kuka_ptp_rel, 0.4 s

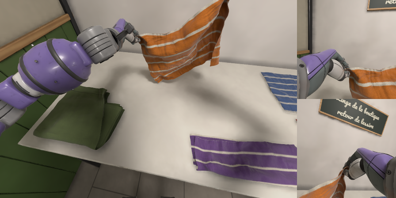R joints 124 57 -71 111 37 -80 86, 631 -251 1208, 60 8 -79, 72 -48 50, 0, tips 15 45 122, 21 56 125, 4 55 124, -13 52 122. L joints 90 38 -61 112 13 -61 102, 642 44 1065, 54 -55 -64, -84 -36 -41, 0, tips 15 -43 123, 22 -56 125, 4 -55 124, -12 -52 122. Torso joints 407. Base. Head 0 52. Camera 170 0 1280, 62 0 -79, 0 -100 0

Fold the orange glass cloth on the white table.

R: PTP_REL {A1 -4.20, A2 10.15, A3 0.84, A4 2.31, A5 6.34, A6 14.04, A7 -6.83}
L: PTP_REL {A1 8.98, A2 1.18, A3 -2.75, A4 -3.84, A5 13.25, A6 4.01, A7 -13.74}
L: GRIP(0.6)
